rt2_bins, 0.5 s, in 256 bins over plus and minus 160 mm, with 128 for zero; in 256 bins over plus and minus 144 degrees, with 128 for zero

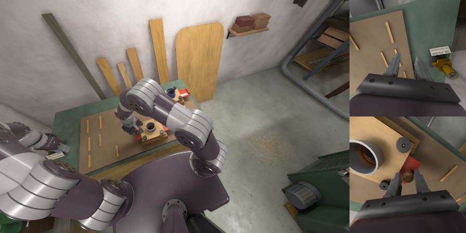R 393 86 939, 1 1 -100, -64 77 0, 36. L 406 466 994, 0 -1 -100, 37 93 0, 40. Base. Camera 7 -23 1620, 50 -20 -84, -37 -93 0

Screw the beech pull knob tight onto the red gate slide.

0 128 128 128 127 128 183 158 128 128 128 128 128 128 147 128 128 128
